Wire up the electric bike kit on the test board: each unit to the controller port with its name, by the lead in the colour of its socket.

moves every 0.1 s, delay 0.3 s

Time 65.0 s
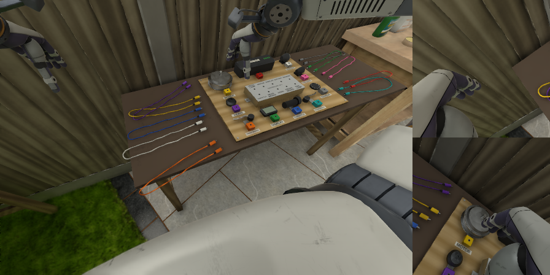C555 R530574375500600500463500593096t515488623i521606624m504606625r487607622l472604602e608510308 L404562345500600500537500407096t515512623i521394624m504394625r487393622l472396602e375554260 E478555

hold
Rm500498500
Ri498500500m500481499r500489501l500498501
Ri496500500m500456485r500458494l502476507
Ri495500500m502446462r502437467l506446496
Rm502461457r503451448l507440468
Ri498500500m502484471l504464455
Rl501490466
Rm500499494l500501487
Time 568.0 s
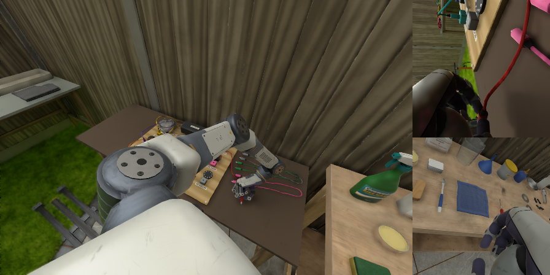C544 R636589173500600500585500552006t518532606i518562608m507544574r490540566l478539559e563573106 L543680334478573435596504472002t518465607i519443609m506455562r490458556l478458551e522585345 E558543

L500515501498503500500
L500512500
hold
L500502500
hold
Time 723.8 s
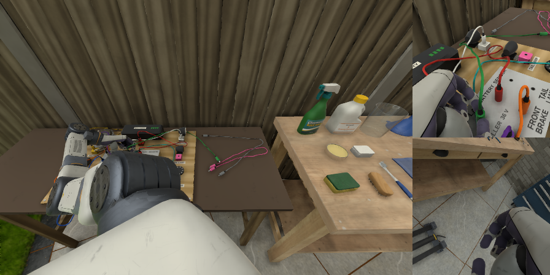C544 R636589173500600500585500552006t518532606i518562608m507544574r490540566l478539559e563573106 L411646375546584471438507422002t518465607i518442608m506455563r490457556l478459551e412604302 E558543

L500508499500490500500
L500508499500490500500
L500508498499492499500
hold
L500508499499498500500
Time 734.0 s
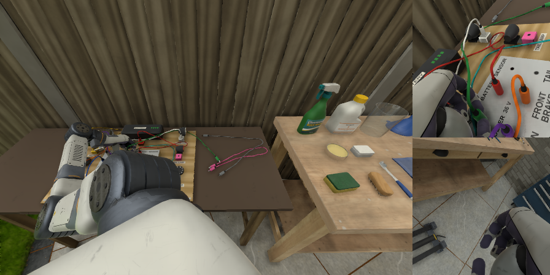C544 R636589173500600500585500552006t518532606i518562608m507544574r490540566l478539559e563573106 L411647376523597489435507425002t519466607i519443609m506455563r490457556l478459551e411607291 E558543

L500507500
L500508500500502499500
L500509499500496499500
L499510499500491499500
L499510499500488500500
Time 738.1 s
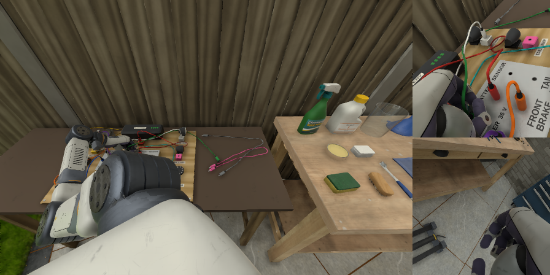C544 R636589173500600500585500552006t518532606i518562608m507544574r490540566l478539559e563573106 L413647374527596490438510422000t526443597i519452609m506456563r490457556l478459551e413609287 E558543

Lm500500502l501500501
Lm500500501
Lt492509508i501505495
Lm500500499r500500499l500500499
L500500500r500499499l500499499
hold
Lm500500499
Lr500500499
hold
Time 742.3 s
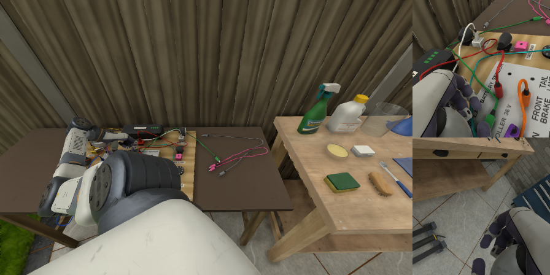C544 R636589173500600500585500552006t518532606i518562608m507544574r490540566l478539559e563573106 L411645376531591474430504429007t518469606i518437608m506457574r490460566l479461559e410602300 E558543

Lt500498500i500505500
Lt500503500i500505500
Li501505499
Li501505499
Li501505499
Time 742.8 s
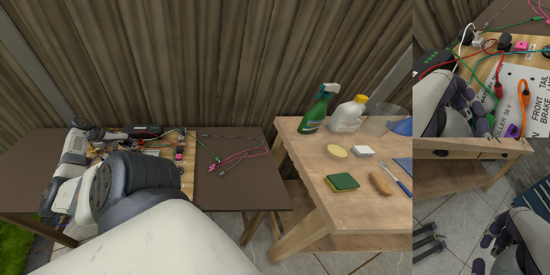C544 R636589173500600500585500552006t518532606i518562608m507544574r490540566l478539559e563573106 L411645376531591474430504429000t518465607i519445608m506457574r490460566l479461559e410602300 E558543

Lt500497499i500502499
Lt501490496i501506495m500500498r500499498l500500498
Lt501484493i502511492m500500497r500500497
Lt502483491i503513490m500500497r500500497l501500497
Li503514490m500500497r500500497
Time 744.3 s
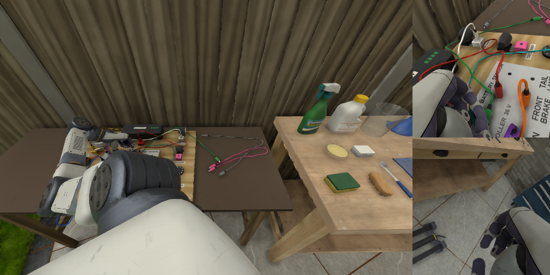C544 R636589173500600500585500552006t518532606i518562608m507544574r490540566l478539559e563573106 L411645376531591474430504429000t517462606i520452607m507456564r491459557l479459552e410602300 E558543

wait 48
L498489501
L497478502500499501500t502487492i503510491m500500502r500500501l500501501
L498469502500497504500t501497498i500497497m500500504r500501504l501501504
L499467501501493507500t500506501i498486500m500500506r500502508l501502507
L501469499502489510500t500509501i498485501m499501509r500501505l500501504
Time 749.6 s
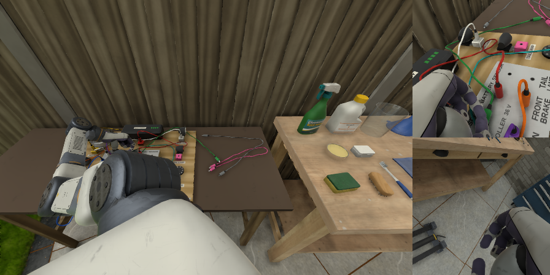C544 R636589173500600500585500552006t518532606i518562608m507544574r490540566l478539559e563573106 L411644376531591474430504429000t517462606i520452607m507455563r490457556l478458551e410602300 E558543

L502475497502487513500
L503481497502486514500m500501504r500500502l500500502e500506480
L503485498501485515500e503509484
L503491499502484515500m500500501r500500502e504509485
L503495499502485515500r500500502l501500501e502505485
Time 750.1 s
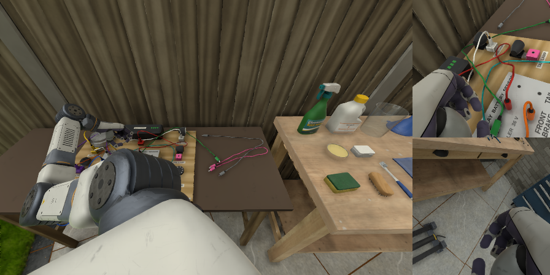C544 R636589173500600500585500552006t518532606i518562608m507544574r490540566l478539559e563573106 L410630376522595479439496420007t517469606i518437607m506456573r490459563l478460557e406599293 E558543

L503499498502485515500e507511489
L503501499501485515500r500501501e509514493
L504502499501485515500l500501501
L504502500502486515500
L503501499502486515500
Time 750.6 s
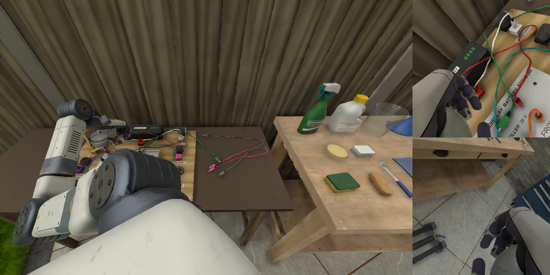C544 R636589173500600500585500552006t518532606i518562608m507544574r490540566l478539559e563573106 L410625376501599485464487408009t517470606i518436607m506457574r490459566l479460559e408603286 E558543

L503501499502485515500
L503503499502485515500
L504505499501485516500
L504507499501485515500
L504508500502485515500
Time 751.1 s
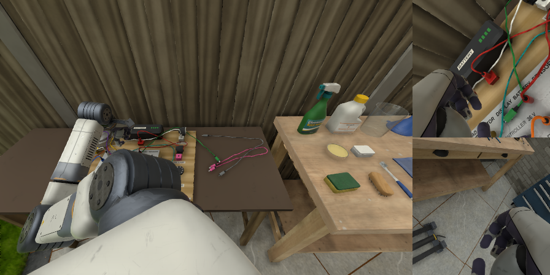C544 R636589173500600500585500552006t518532606i518562608m507544574r490540566l478539559e563573106 L411626375480597486493484401009t517470606i518436607m506457574r490460566l478461560e409606283 E558543

L504510499502485515500
L504510499501486515500
L503510499501486515500
L503509500501486515500
L503507500501488512500
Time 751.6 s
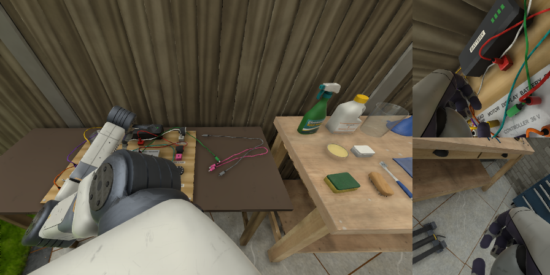C544 R636589173500600500585500552006t518532606i518562608m507544574r490540566l478539559e563573106 L412629374460590481522490403009t517470606i518436607m506457574r490460566l478461560e411607286 E558543

L502505500501491509500
L501503499501495505500
hold
hold
L498506501499504498500
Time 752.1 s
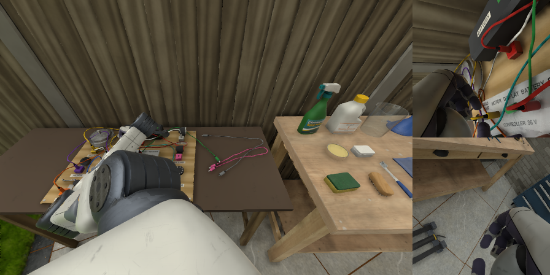C544 R636589173500600500585500552006t518532606i518562608m507544574r490540566l478539559e563573105 L413632374446580473543499410009t517470606i518436607m506457574r490460566l478461560e413608292 E558543

L496513502498509496500
L493518502497512494500
L492520502497513494500
L494520502498510495500
L497521502499506497500
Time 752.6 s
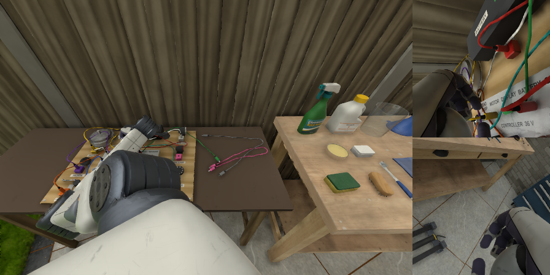C544 R636589173500600500585500552006t518532606i518562608m507544574r490540566l478539559e563573106 L413635374445580474540498408009t517470606i518436607m506457574r490460566l478461560e413609291 E558543

L499519501
L500518500500501500500
L500514500
L501511500
L501507500
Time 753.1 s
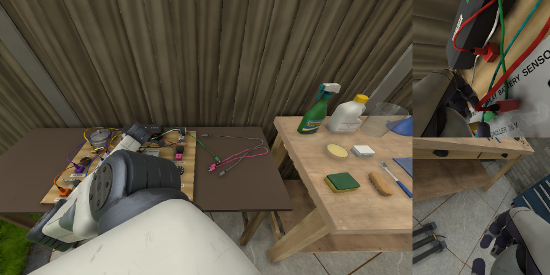C544 R636589173500600500585500552006t518532606i518562608m507544574r490540566l478539559e563573106 L410645375447582479527493404009t517470606i518436607m506457574r490460566l478461560e412609285 E558543

Li500499501
hold
Li500500502
Li500499502
Lt500498500i500501501l501500499
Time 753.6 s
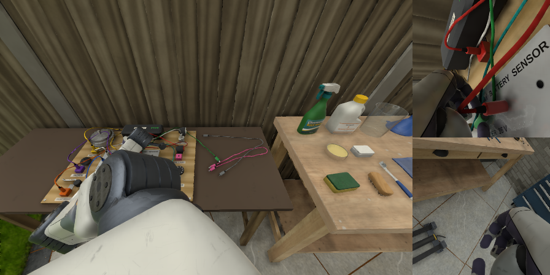C544 R636589173500600500585500552006t518532606i518562608m507544574r490540566l478539559e563573106 L410648376447582480527494404009t517470606i518436607m506457574r490460566l478461560e413610285 E558543

L502505500498501499500t501492497i501506498m500500498r500499498l501499498
L502505499t501497499i501503499m500500499r500500499l500500499
L503505498t501493497i501508497m500500497r500499498l500499498
L503506497t501490495i502512495m500500497r500500497l500500497
L503507497t501491496i502511496m500500497l501499497
L502508498t500506503i500498503m500500502r500500502l500500502
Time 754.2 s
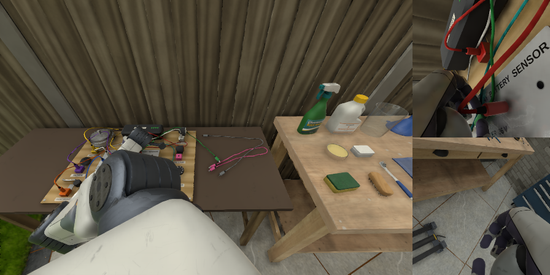C544 R636589173500600500585500552006t518532606i518562608m507544574r490540566l478539559e563573106 L410648376448583480526493404003t518466605i518438606m506457573r490460565l479461559e413610285 E558543

L501510498t500507503m500500502r500500502l500501504
L501510498t500508503m500500502r500500502l500501503
L501510498t500505502i499498503m500500502r500500502
Lt500503501i499498503r500500501
hold
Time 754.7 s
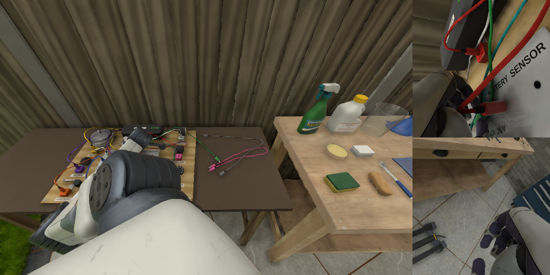C544 R636589173500600500585500552006t518532606i518562608m507544574r490540566l478539559e563573106 L411648376448583480526494404004t518467606i518439606m506457572r490460565l478461558e413610285 E558543

Lm500499501
Lt500500499
Lt500499499i499498504
Lt500498499
Lt501498499i499497504
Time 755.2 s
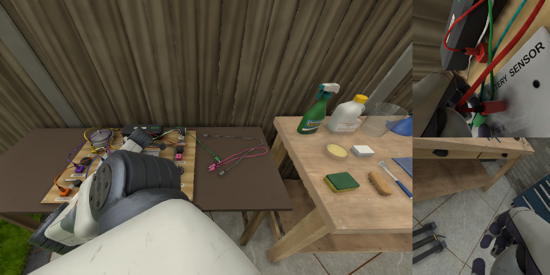C544 R636589173500600500585500552006t518532606i518562608m507544574r490540566l478539559e563573106 L411648376448583481526494404009t517472608i518438607m506457574r490460566l478461559e413610285 E558543

hold
hold
hold
hold
hold
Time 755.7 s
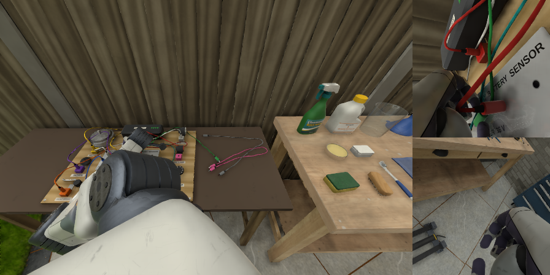C544 R636589173500600500585500552006t518532606i518562608m507544574r490540566l478539559e563573106 L411648376448583481526494404007t517469606i518438608m506456574r490460566l478461559e413610285 E558543

Lt500499500
L500511499499500500500
L500513498501500501500t501500500
L499514498502500501500i499496504
L499514498
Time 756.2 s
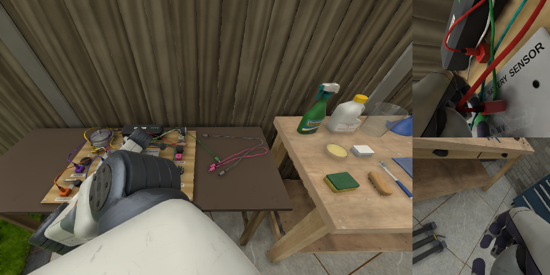C544 R636589173500600500585500552006t518532606i518562608m507544574r490540566l478539559e563573106 L411648376447583481526494404007t517469606i518438608m506456574r490460566l478461559e413610285 E558543

Lt500500501
hold
Lt500501501i499495504
hold
hold
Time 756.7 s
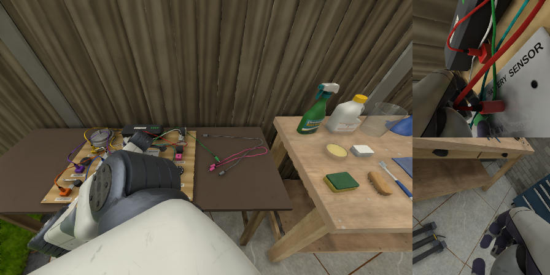C544 R636589173500600500585500552006t518532606i518562608m507544574r490540566l478539559e563573107 L410648376446583485526499403006t518468606i518438607m506456574r490460566l478461559e413611283 E558543

Lt500495500i500503502
L498514499496499500500i500504501
L497514498i500505500e498498501
L498513497t500502499i500500501
L498510497t501495496i501506498m500500498r500500499l501500499
L499506497t502488492i502512494m500500497r500500497l501500497
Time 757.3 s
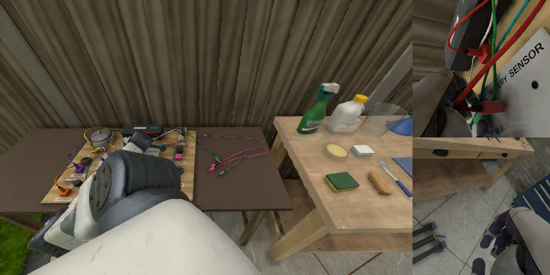C544 R636589173500600500585500552006t518532606i518562608m507544574r490540566l478539559e563573107 L410648376446583485526499403002t517465607i518439607m506456574r490460566l478461559e414611283 E558543

L499501497t502484490i503516492m500500497
L499495497t502485491m500500497r500500497l501500497
L499487498m500500497r500500497l501499497
L499480499t502484490i503517491m500500497
L500484500t501487493i501513493m500500497r500500497l500500498
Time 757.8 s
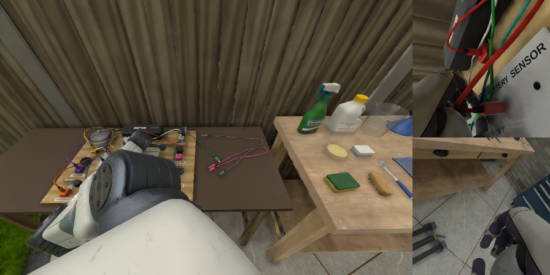C544 R636589173500600500585500552006t518532606i518562608m507544574r490540566l478539559e563573106 L411648375447583483527497404001t518464605i518440606m506456572r490460563l479461557e413610283 E558543

L500493500t501492496i501509496m500500497l500500498
Lt501493496i502508496m500500497r500499497l500500498
Lm500500497l500499498
Lm500500497
Lm500499498r500499499l500499499
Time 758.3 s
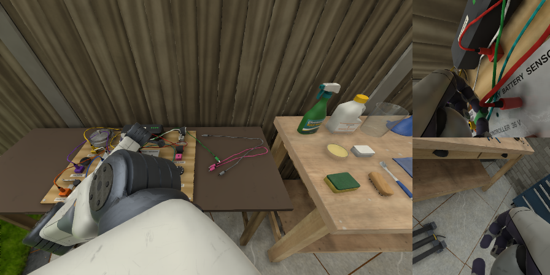C544 R636589173500600500585500552006t518532606i518562608m507544574r490540566l478539559e563573106 L410642375447583482527496404001t518464606i518441608m506456567r490460559l479461553e412609284 E558543

L500495500501502498500
L500486501501504495500t500494496i500507496r499499499l500499499
L500481500501507490500r499499499
L500483500499510486500i501506497r499499499l500499500
L499487499498511484500e501501491
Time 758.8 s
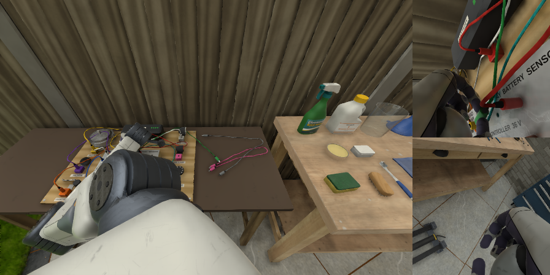C544 R636589173500600500585500552006t518532606i518562608m507544574r490540566l478539559e563573106 L410642375447583482526496404001t518464606i519441608m506455563r490459557l478459551e412608283 E558543

L499490499497512483500r500499500e504504494
L500493498497512483500t501493497i501507497
L500494498497512483500t501494497i501506497
L500495498496511483500
L500494499496511483500
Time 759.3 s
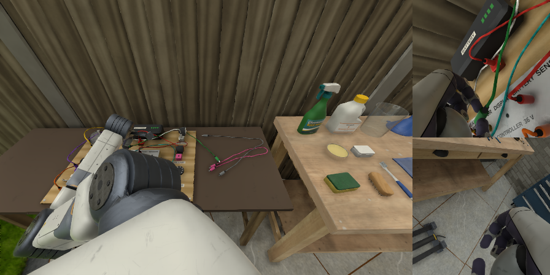C544 R636589173500600500585500552006t518532606i518562608m507544574r490540566l478539559e563573106 L411635375465593488509490401002t518465606i519441607m506455563r490457556l478458551e411607280 E558543

L500494499497512484500
L500495499497512484500
L500495498497512483500
L500495499497512483500
L500495499497511483500
